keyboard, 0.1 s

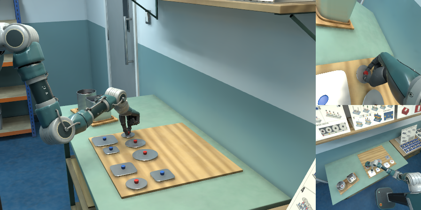R -149 657 1606, 5 100 -2, 39 0 92, 4, tips 15 32 124, 16 57 125, 7 44 70, -10 40 62, -21 40 56. Base. Camera 1510, -1 32 95, 100 2 0

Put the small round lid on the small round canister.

> x4 middle 0 0 -2 ring 0 0 -1 little -1 0 -1
